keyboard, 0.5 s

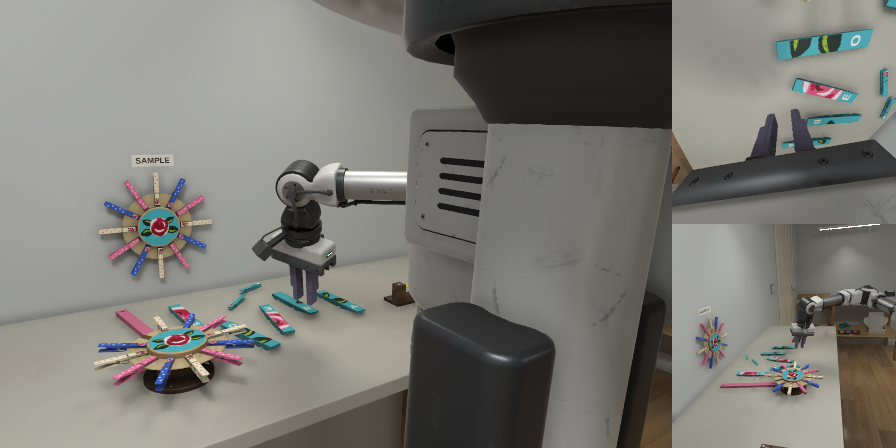R -52 306 826, 3 96 28, -84 -13 53, 20. Base. Camera 398, 0 20 98, 100 -2 0

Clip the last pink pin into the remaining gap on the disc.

> d128 w42 i1 e7 j4
